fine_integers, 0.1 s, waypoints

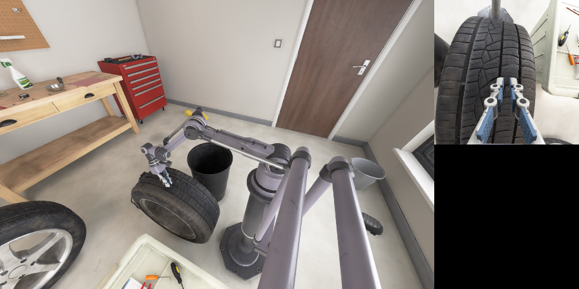R 512 74 678, -41 10 -91, -11 98 15, 10. Camera 37 403 1396, 33 -69 -64, -90 -43 0
51217,7382,67788,1894,-27126,-1767,1021

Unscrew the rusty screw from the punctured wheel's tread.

51205,7394,67123,1900,-27209,-1815,1020
